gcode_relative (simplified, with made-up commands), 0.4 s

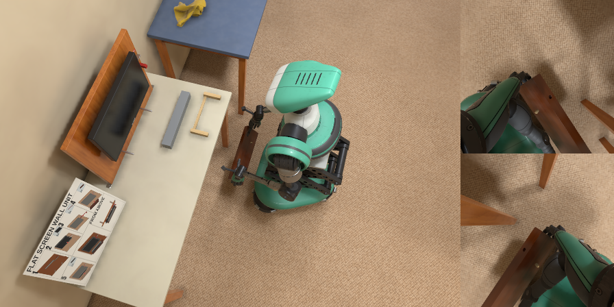R 358 -141 363, 12 71 -69, 7 -70 -71, 96, tips 15 -36 107, 21 130 107, 4 130 108, -13 131 105, -31 125 83. L 353 136 364, 15 -72 -68, -2 -69 72, 96, tips 15 36 106, 21 -130 107, 4 -131 107, -13 -131 104, -31 -125 83. Base. Camera 163 739 2302, 13 -34 -93, -95 -31 -2

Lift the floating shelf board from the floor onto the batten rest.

T1 G91 G1 X-0.4 Y0.1 Z35.0
T1 M100 (index) -0.8 1.0 -1.3
T1 M100 (middle) 0.0 0.4 1.0
T2 G91 G1 X0.8 Y0.1 Z35.5
T2 M100 (index) 0.3 1.2 0.5
